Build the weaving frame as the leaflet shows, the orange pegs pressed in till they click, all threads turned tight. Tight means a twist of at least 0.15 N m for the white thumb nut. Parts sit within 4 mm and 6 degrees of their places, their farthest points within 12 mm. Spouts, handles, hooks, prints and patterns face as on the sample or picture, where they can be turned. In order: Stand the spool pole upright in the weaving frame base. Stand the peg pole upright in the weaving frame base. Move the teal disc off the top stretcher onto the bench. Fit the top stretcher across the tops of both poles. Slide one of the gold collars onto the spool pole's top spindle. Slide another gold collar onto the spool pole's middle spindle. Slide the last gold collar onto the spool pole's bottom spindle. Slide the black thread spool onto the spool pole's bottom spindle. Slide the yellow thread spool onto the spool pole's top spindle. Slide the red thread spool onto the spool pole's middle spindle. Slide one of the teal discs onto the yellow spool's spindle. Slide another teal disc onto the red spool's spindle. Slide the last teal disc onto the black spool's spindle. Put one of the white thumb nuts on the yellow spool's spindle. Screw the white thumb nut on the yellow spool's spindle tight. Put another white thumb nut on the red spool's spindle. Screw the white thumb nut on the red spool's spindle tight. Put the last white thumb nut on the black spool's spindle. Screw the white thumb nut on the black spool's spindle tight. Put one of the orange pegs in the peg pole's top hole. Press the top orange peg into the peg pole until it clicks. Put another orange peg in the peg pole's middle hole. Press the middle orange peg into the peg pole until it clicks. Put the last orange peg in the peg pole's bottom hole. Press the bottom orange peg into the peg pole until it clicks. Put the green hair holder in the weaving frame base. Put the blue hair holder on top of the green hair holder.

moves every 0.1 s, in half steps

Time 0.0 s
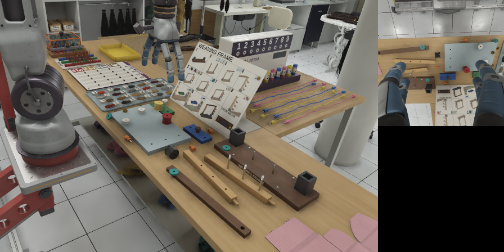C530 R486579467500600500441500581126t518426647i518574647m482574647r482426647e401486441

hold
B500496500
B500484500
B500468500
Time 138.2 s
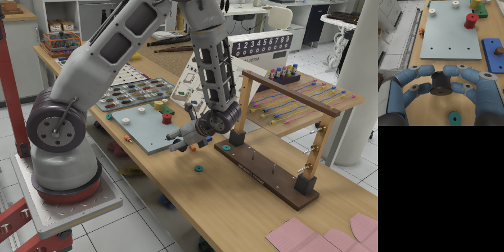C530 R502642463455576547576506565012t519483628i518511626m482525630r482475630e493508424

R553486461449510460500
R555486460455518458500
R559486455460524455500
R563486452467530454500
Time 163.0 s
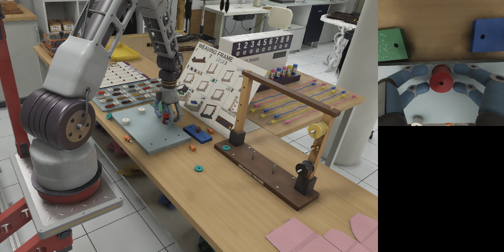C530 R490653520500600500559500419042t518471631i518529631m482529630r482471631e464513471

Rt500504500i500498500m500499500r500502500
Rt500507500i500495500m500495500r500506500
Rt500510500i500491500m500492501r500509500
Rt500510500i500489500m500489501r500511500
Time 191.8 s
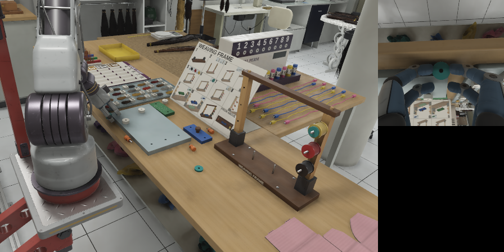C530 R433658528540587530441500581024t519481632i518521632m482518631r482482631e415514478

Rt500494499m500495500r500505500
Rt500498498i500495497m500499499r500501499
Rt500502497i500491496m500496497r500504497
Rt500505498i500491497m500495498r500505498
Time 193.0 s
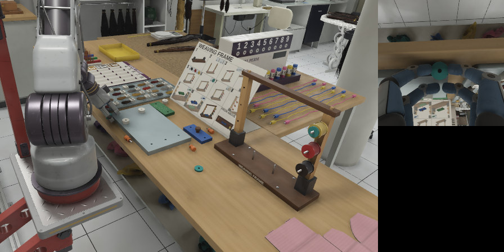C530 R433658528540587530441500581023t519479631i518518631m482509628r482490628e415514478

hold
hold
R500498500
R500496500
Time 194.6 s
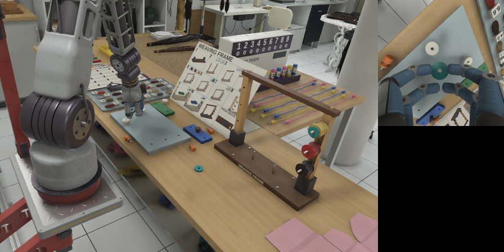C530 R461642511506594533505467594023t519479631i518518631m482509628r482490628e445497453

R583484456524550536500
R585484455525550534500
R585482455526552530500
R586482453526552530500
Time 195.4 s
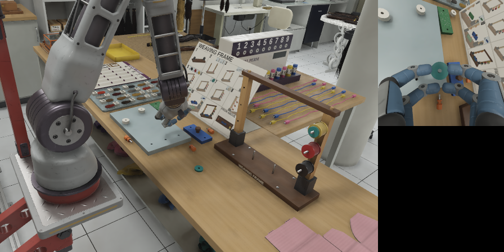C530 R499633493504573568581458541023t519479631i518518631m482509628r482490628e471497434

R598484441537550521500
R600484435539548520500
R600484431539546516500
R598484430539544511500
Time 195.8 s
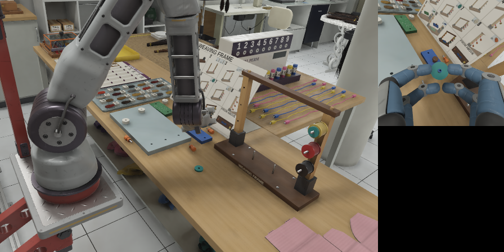C530 R521629480521554582594467498023t519479631i518518631m482509628r482490628e486503422

R595486427539542510500
R592488423540538508500
R591488421540536503500
R588488417539534501500
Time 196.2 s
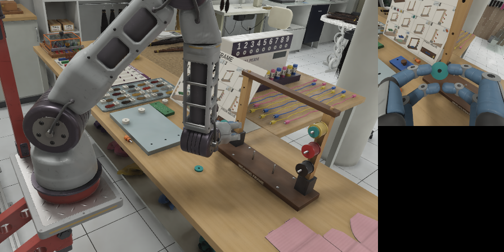C530 R542625463543531585590479462023t519479631i518518631m482509628r482490628e500512409

R585492414538532496500
R580492410537530494500
R577494408536528491500
R574494405535526488500
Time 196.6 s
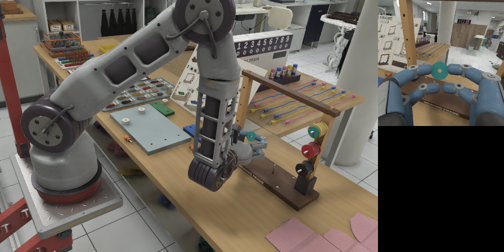C530 R560622444562506578578490439023t519479631i518518631m482509628r482490628e511524396

R571498401535524484500
R563498398534522481500
R555502404532520481500
R545502412527516481500
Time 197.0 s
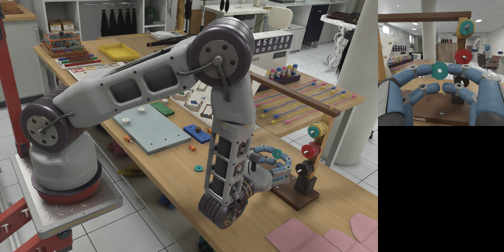C530 R574621422573480565567498425023t519479631i518518631m482509628r482490628e520540383

R531502441519510486500
R516500467510506491500
R505500487
hold
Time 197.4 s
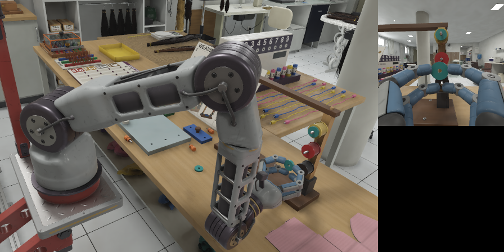C530 R579621413574469559563500422023t519479631i518518631m482509628r482490628e522547378

hold
hold
hold
hold
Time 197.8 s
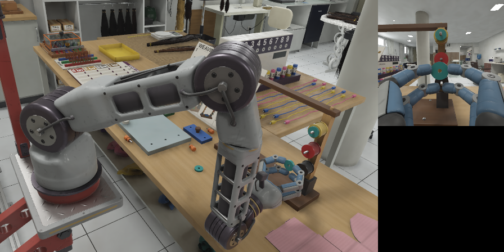C530 R579621413574469559562500422023t519479631i518518631m482509628r482490628e522547379

hold
Rt500505497i500494499
hold
R502498501
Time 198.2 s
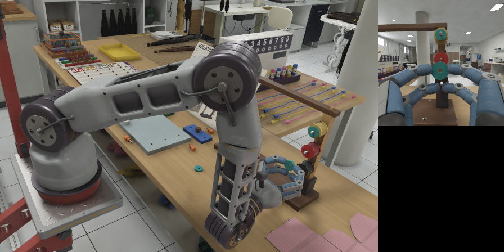C530 R579621413574469559562500422023t519479630i518519632m482509628r482490628e522547379

R508494506
R515488511i500492497
R523482518
R530480523499500502500
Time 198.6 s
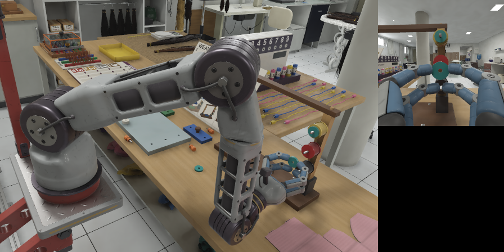C530 R582619415574469559563500422023t519480630i518519632m482509628r482490628e522545381

R531484524
R527488520
R521494517
R516498513
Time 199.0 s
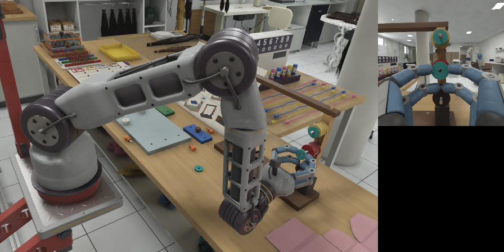C530 R588616420574469560563500422023t519480630i518519632m482509628r482490628e522543386

R513500510t500503499i500492496
R512500507
R511500509
R511500509
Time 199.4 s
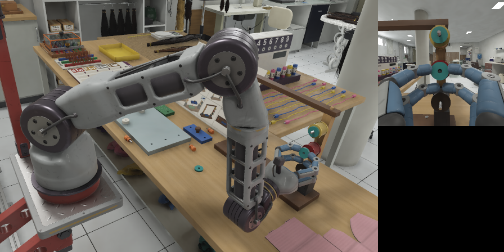C530 R590616421574469560563500422023t519479630i518518631m482509628r482490628e523543388

R511500509
R508500506
hold
hold
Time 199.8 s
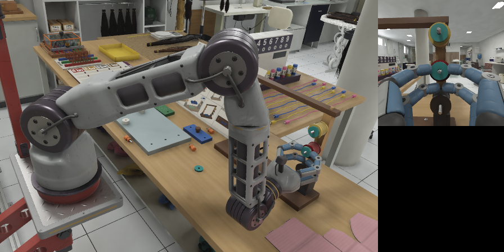C530 R592616423574469559562500422023t519479630i518518631m482509628r482490628e523544389

hold
Rt500503499i500495498
Rt500501500i500499500
Rt500499500i500501500
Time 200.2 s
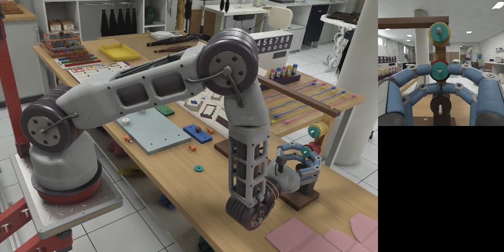C530 R592616423574469559562500422024t519478631i518518631m482509628r482490628e523543389

Rm500501500r500499500
Rt500499499i500501500m500502500r500498500
Rt500499499i500501500
Rt500496499i500504500m500504500r500496500
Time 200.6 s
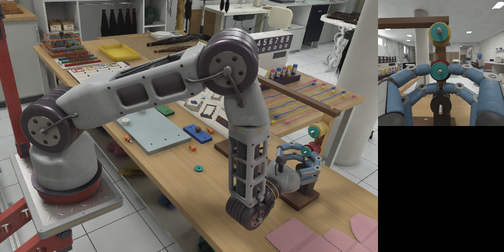C530 R592616423574469559562500422027t519477630i518519631m482511628r482489628e523543389

Rt500494500i500508500m500511501r500489501
Rt500494501i500512500m500515502r500486502
Rt500498501i500511500
Rt499501500i500506500r500493501
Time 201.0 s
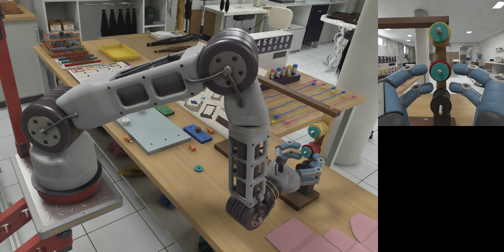C530 R592616423574469560562500422043t519470631i518529631m482523630r482476630e523543389

Ri500499500
Rt500502500i500496500m500502500
Rt500501500
hold
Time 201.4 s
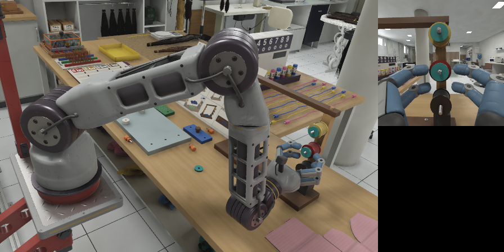C530 R592616423574469560563500422039t518473631i518528631m482527630r482473630e523543389

hold
R498500499
R493500495
R484500487499500502500
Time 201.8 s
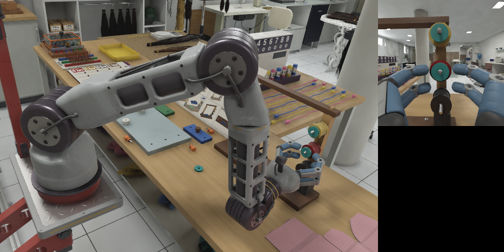C530 R591616422574470560563500422039t518473630i518527631m482527630r482473630e523543389

R470500479498500504500
R457502483494504510500
R454506496485510522500
R451512514474514532500
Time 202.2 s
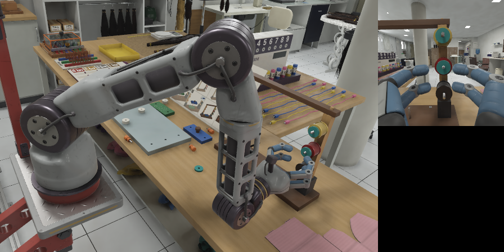C530 R584617420579479558560501420039t518473630i518527631m482527630r482473630e519537386

R447518528465516542500
R442524537459516546500
R437528537457514547500
R433532537456510549500
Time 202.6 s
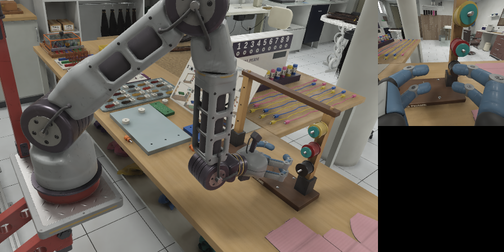C530 R572624426585522549551494414039t518473630i518527631m482527630r482473630e504516397

R426534539456508549500
R419538538456506549500
R415542539459504552500
R412542542462500556500
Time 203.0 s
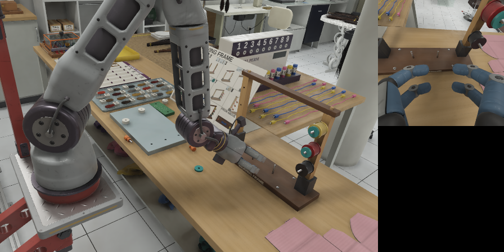C530 R554633434571563531551485415039t518473630i518527631m482527630r482473630e486502412

R408542545466498557500
R406540546469498559500
R407540548474500563500
R415536545478500560500
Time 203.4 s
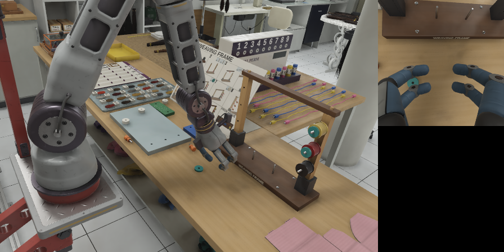C530 R533643443537592514558489419039t518473630i518527631m482527630r482473630e476497423

R426528539480500554500
R435524536485502548500
R454516527489502537500
R475510514494500521500
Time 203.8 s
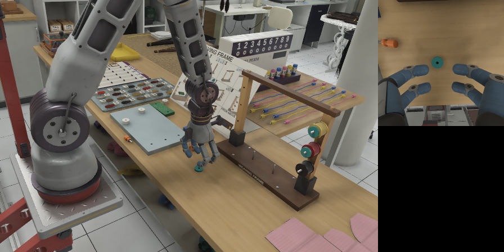C530 R518648449504600502559499419038t518473630i518527631m482527630r482473630e478500430

R490504504496500509500
R499502502
hold
hold
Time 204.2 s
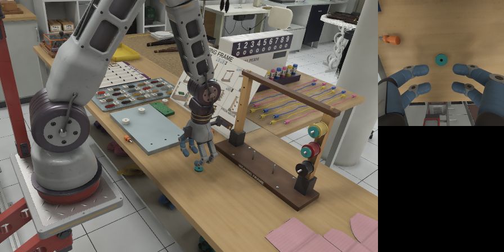C530 R517648450500600500559500419038t518473630i518527631m482527630r482473630e479501431

R501510498
R501522498
R500538500
R500548500
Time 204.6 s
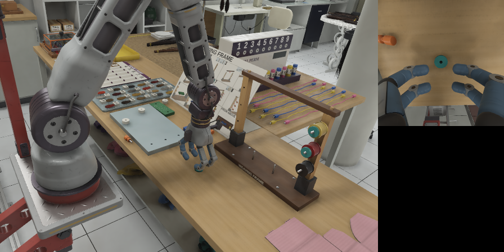C530 R517653450500600500559500419038t518473630i518527631m482527630r482473630e483503433

R500548500
R501536498
R500522500
R500512500
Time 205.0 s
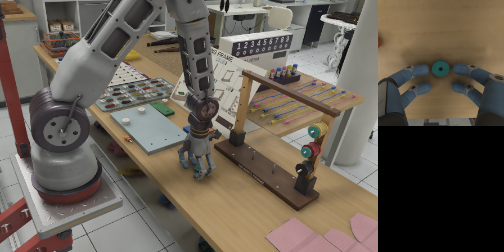C530 R517661450500600500559500419038t518473630i518527631m482527630r482473630e489508436

hold
hold
Rt500503501i500497501m500497501r500503501
Rt500507501i500494501m500494501r500507501
Rt500509500i500490500m500490500r500510500
